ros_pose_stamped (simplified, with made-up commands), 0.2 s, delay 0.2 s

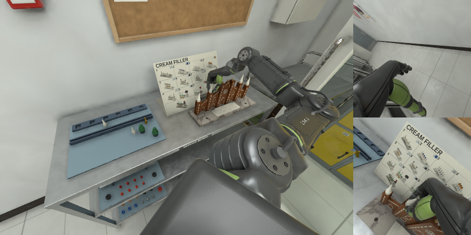R 290 -650 166, 5 14 -99, 98 -18 2, 6, tips 15 31 124, 16 60 125, 7 45 63, -10 43 56, -22 42 51. L 268 482 256, 1 1 -100, -85 -53 -1, 96, tips 15 12 123, 21 -106 124, 4 -106 125, -13 -107 122, -28 -104 102. Base. Head -52 46. Camera 69 -64 566, 43 -55 -72, -79 -61 0
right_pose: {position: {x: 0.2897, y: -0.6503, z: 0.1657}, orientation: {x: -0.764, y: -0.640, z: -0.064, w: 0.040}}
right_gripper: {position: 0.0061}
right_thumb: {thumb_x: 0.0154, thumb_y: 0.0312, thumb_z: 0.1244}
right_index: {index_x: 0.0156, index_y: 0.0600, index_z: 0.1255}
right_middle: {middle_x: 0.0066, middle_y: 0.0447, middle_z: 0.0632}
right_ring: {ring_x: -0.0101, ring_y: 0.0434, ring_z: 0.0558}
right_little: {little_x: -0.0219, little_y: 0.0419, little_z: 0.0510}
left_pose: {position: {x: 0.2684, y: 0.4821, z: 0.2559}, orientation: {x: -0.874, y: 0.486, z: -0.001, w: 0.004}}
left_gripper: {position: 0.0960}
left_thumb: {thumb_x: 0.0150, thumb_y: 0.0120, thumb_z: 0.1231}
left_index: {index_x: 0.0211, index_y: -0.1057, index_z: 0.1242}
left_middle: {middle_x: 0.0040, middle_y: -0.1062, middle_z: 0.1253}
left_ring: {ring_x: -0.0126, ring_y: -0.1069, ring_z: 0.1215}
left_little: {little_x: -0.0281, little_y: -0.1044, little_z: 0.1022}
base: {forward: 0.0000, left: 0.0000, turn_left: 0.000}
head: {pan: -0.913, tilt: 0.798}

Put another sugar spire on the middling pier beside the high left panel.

right_pose: {position: {x: 0.2900, y: -0.6501, z: 0.1650}, orientation: {x: -0.764, y: -0.640, z: -0.064, w: 0.040}}
right_gripper: {position: 0.0082}
right_thumb: {thumb_x: 0.0154, thumb_y: 0.0290, thumb_z: 0.1244}
right_index: {index_x: 0.0155, index_y: 0.0623, index_z: 0.1255}
right_middle: {middle_x: 0.0066, middle_y: 0.0443, middle_z: 0.0632}
right_ring: {ring_x: -0.0104, ring_y: 0.0429, ring_z: 0.0559}
right_little: {little_x: -0.0212, little_y: 0.0411, little_z: 0.0519}
left_pose: {position: {x: 0.2686, y: 0.4821, z: 0.2558}, orientation: {x: -0.874, y: 0.486, z: -0.001, w: 0.003}}
base: {forward: 0.0002, left: -0.0001, turn_left: 0.000}
